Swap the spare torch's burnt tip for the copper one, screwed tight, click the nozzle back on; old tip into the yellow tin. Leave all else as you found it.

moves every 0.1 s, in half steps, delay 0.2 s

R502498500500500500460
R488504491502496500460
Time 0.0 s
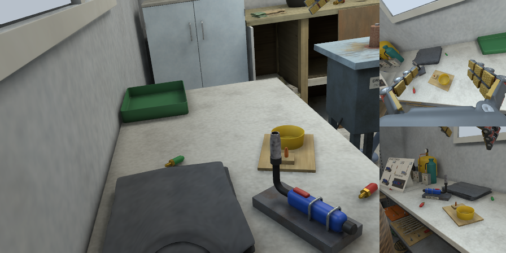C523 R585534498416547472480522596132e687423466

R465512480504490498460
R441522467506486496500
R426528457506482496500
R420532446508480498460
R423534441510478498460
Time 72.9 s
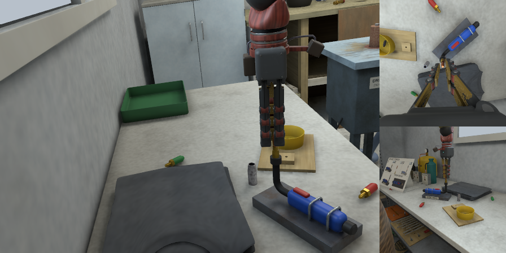C523 R531582409500600500497500400016e610449438

R506496496500384500500
R506498498500382500500
R508498498500382498500
R508498500500384498500
R508498500500384500500
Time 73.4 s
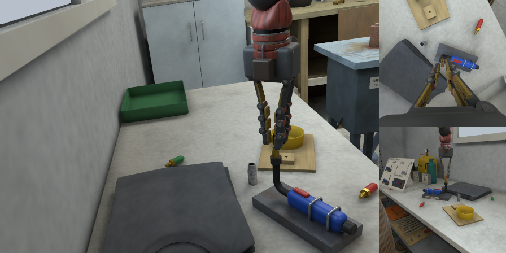C523 R532582407500600500588500452016e611449437

R508498502500384500500
R508496504500382500500
R508496506498382500500
R506498508498384500500
R506498508500386500500
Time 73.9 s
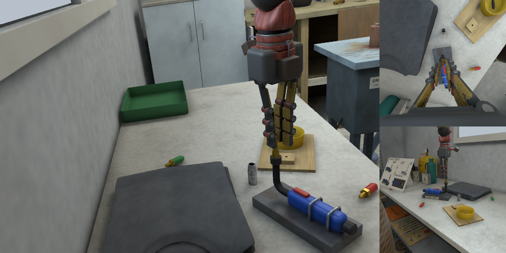C523 R534583407500600500583500556016e612449437

R504498506500404500500
R504496504500430500484
R502496504500462500500
hold
R502498502500498500500
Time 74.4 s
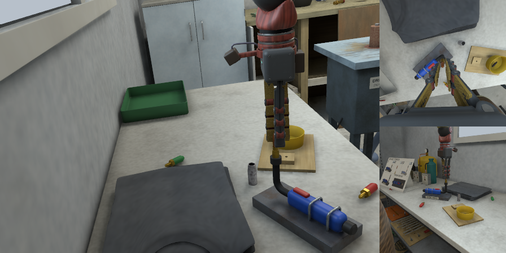C523 R534583408500600500506500600016e612449438

hold
hold
hold
hold
hold
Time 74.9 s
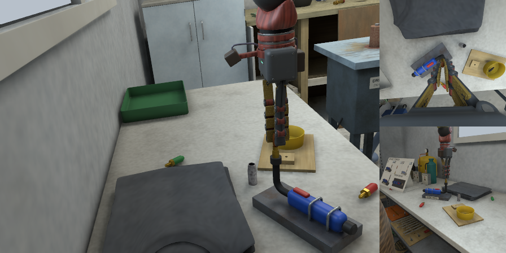C523 R534583409500600500500500600008e612449438

hold
R502496502500504500500
R502496500500522500500
R502496500500546500500
R500496498500578500500
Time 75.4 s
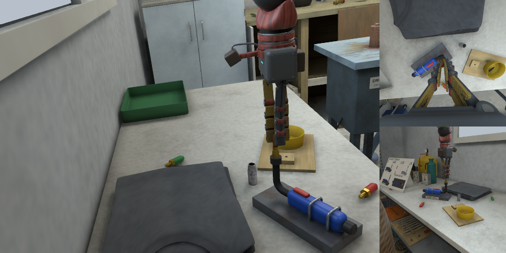C523 R534583409500600500501500600007e612448438

R500496496500604500500
R498496498500614502500
R496496498500616502500
R496496500500618500500
R496496500500618500500
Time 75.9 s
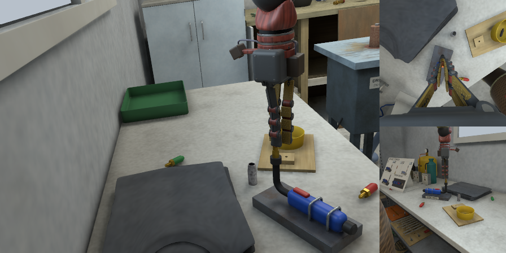C523 R534583407500600500561500579007e612449438

R496498502500618500500
R496498504500618500500
R496498506500618500500
R498498506500618500500
R498498508502616500500
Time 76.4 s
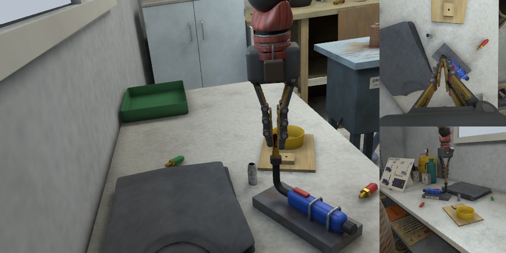C523 R532583407500600500596500471007e611450437

R500498508502616500500
R502498508500618500500
R502498510500618500500
R504498508500618500500
R506498508502618500500
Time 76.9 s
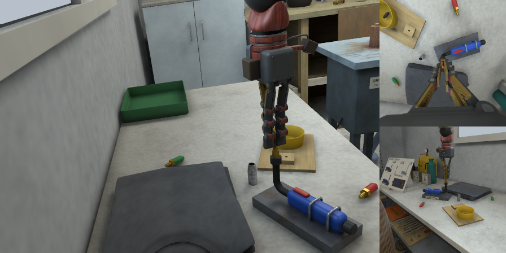C523 R531583408500600500518500402007e611451438

R506498508502618500500
R508498506500618500500
R508498506500616500500
R508498504500616500500
R510498502500618500500
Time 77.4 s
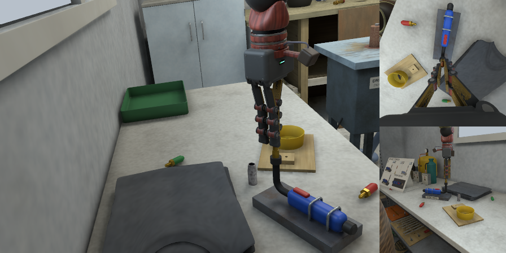C523 R532583410500600500421500439007e611450439

R510498500500616500500
R508498500500596500500
R506498500500570500500
R504498500500538500500
R502498502500514500500
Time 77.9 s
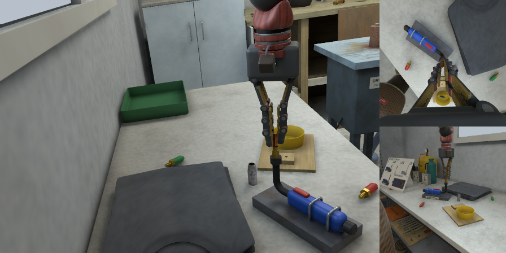C523 R533583410500600500407500536007e612449439

R502498502
Re482502491
hold
hold
R502498502500500500510
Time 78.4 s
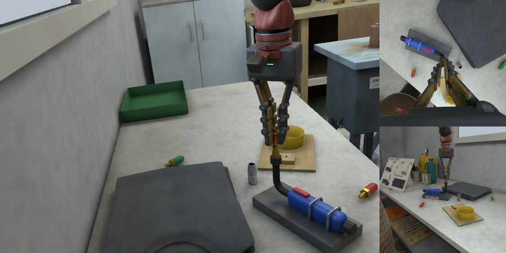C523 R534583410500600500415500552007e612449439

R502498502500500500509
hold
hold
hold
hold
R500494500500496500500
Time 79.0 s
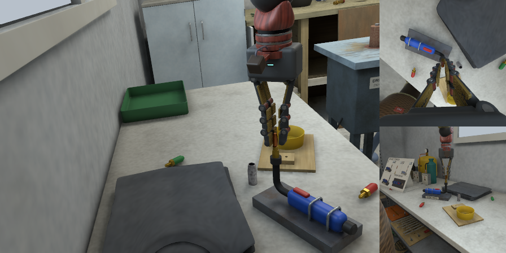C523 R534583410500600500415500552014e612449439

R500494502500478500500
R498496502500452500500
R498496502500422500500
R496496502500398500500
R496496502500386500500
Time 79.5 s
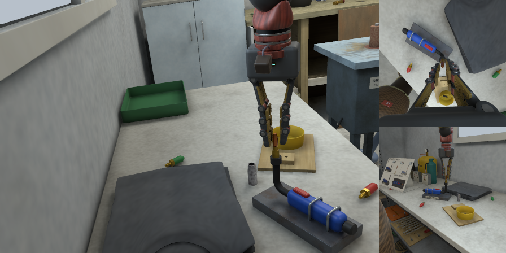C523 R533583410500600500404500529016e612449439

R496498502500384500500
R496498500500384500500
R496496498500382500500
R498496496500382500500
R500496494500384500500
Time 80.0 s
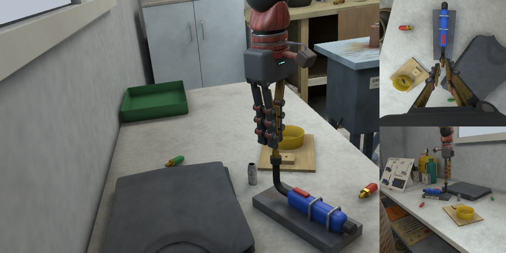C523 R532583410500600500427500431016e611450439

R500498494500384498500
R502498494500382498500
R502498494500382500500
R504496496498384500500
R506494496500384500500
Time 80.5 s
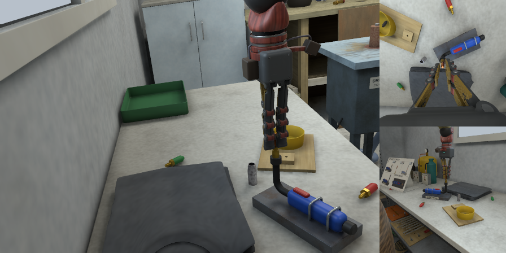C523 R531583408501600500528500404016e610451438

R506496498500382500500
R508496498500382500500
R508498500500384500500
R508496500498384500500
R508496502498384500500
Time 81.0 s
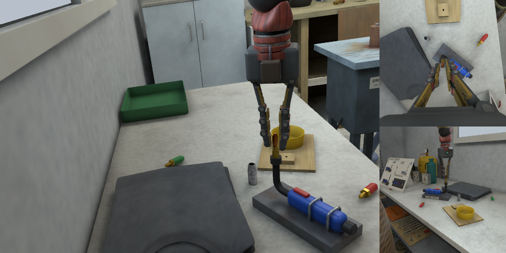C523 R532583407500600500598500481016e611451437

R508494504500382500500
R508496506500382500500
R508498506500384500500
R506498508500386500500
R504496506500404500500
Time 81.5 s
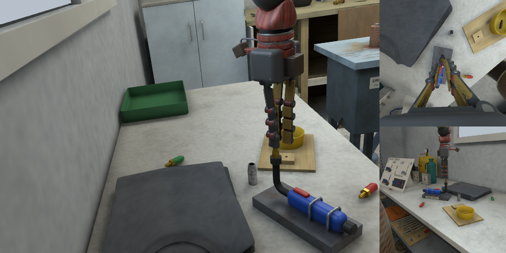C523 R534583408500600500563500578016e612450438

R502496506500430500484
R502496504500462500500
R502496502500486500500
hold
hold
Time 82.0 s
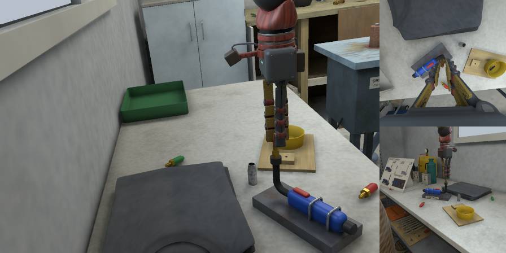C523 R534583409500600500502500600016e613449438

hold
hold
hold
hold
hold
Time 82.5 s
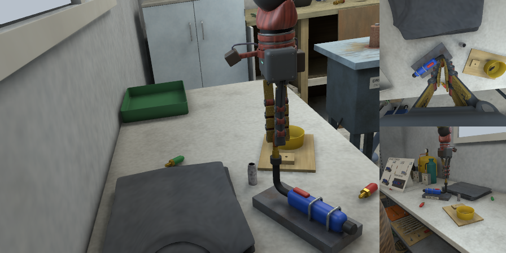C523 R534583408500600500502500600007e613449438

R502496502500504500500
R502496500500522500500
R502496500500546500500
R500496498500578500500
R498496496500602500500
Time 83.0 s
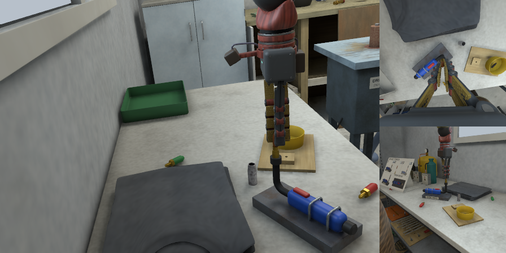C523 R534583408500600500513500599007e613449438

R498496498500614502500
R496496498500616502500
R496496500500618500500
R496496500500618500500
R496496502500616500500
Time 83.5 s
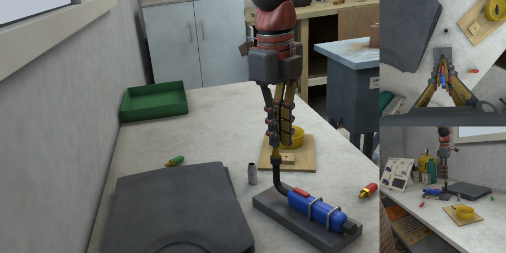C523 R533583407500600500589500545007e612450438

R496496504500616500500
R496496506500618500500
R498496506500618500500
R498496508502616500500
R500496508502616500500
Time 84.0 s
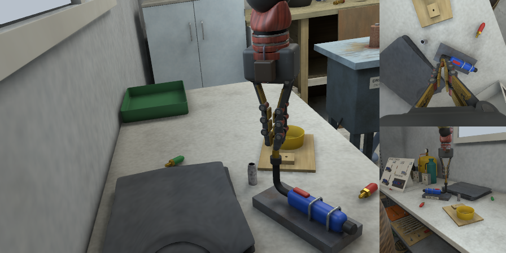C523 R532583407500600500581500441007e611451438

R502496508500618500500
R502496510500618500500
R504496508500616500500
R506496508502616500500
R508496508502618500500
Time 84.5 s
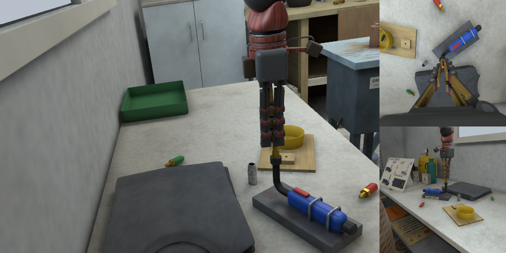C523 R531583409500600500485500401007e611451438

R508498506500618500500
R508498504500616500500
R510498504500616500500
R510498502500616500500
R510498500500614500500
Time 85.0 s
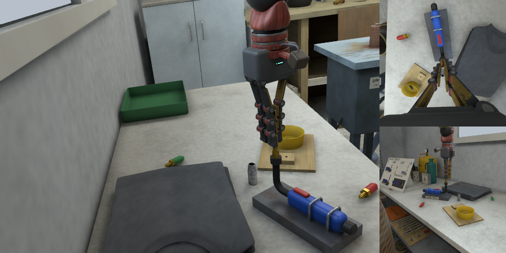C523 R532583410500600500406500467007e612451439

R508498500500596500500
R506496500500570500500
R504496500500538500500
R502496500500514500500
hold
